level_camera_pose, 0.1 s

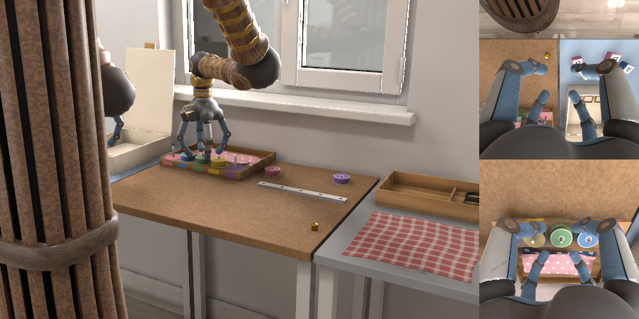R -119 486 1623, 0 100 0, -27 0 96, 76, tips 0 -48 178, 48 0 179, 0 48 179, -47 0 179. L -434 411 1473, 0 100 0, -96 0 -26, 70, tips 0 45 179, 45 0 178, 0 -45 179, -45 0 179. Base. Camera 560, 0 30 95, 100 0 0
R470622656500600500473500596076t500500500i500500500m500500500r500500500 L392603618500600500404500474070t500500500i500500500m500500500r500500500 B500500500

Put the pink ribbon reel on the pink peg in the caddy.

R478615655500600500474500596076 Lt500501500i499500500
